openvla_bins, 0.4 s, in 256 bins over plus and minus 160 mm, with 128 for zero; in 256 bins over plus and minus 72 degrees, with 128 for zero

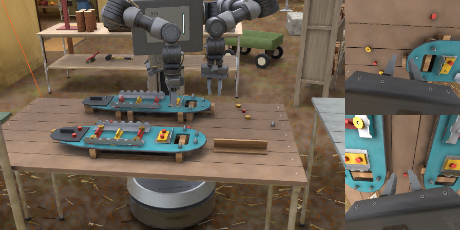R 3 -51 1590, 3 91 41, -15 -40 91, 32. L 186 -101 1685, 3 91 41, -94 -11 31, 32. Base. Camera 734, -3 -91 -41

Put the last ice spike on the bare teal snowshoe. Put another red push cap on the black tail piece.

171 150 144 128 128 128 74 208 137 101 128 128 128 74 128 128 128
